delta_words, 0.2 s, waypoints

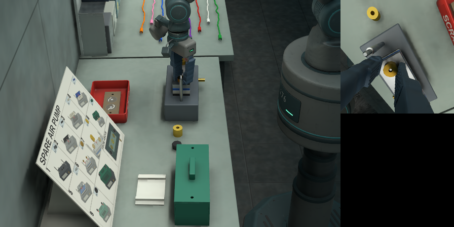R 3 1014 1540, 0 100 0, -66 0 75, 29. Camera 1146, -1 60 80, 100 2 0

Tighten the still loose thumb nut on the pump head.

R left 1 up 6 tipaway 0 open 9
